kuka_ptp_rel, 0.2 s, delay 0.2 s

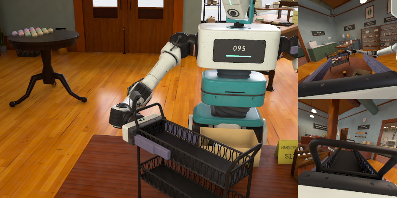R joints 52 29 -22 55 -62 52 -76, 741 -203 210, 64 77 0, 77 -64 -1, 100. L joints 24 35 33 133 -72 84 -10, 376 196 377, 48 -88 -7, -88 -48 1, 128. Torso joints 343. Camera 1506 -183 635, -92 -13 -36, -13 99 0

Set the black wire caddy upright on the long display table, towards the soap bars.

R: PTP_REL {A1 -0.11, A2 0.23, A3 -0.15, A4 0.42, A5 -0.36, A6 -0.15, A7 -0.34}
R: GRIP(127.9)
